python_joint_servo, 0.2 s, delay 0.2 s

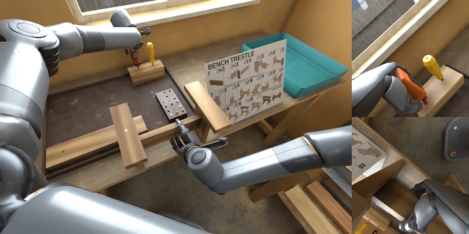R joints 76 36 -117 121 -9 -57 -70, 438 104 946, 75 66 -3, -2 -2 -100, 63, tips 17 7 124, 27 86 125, 6 87 125, -16 87 121. L joints 81 58 -101 60 72 -46 68, 763 430 1003, 0 1 -100, -84 -55 0, 56, tips 21 -10 124, 27 -85 125, 6 -81 125, -15 -79 121. Torso joints 720. Base. Camera 120 21 1466, 57 17 -80, 29 -96 0
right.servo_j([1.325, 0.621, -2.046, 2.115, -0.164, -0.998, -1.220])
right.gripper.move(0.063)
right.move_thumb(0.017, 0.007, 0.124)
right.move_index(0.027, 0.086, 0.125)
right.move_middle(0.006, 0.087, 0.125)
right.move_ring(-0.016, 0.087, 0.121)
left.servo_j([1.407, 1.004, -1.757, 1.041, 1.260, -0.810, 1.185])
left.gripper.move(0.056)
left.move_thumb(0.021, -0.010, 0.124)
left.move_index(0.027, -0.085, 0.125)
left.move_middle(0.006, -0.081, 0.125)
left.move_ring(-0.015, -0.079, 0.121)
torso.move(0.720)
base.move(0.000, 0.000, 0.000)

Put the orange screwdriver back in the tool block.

right.servo_j([1.323, 0.621, -2.050, 2.114, -0.160, -0.994, -1.221])
right.gripper.move(0.048)
right.move_thumb(0.023, 0.057, 0.111)
right.move_index(0.028, 0.061, 0.122)
right.move_middle(0.003, 0.071, 0.122)
right.move_ring(-0.020, 0.081, 0.121)
left.servo_j([1.421, 1.018, -1.749, 1.056, 1.265, -0.828, 1.175])
left.gripper.move(0.070)
left.move_thumb(0.017, -0.005, 0.123)
left.move_index(0.028, -0.093, 0.124)
left.move_middle(0.006, -0.088, 0.124)
left.move_ring(-0.017, -0.088, 0.121)
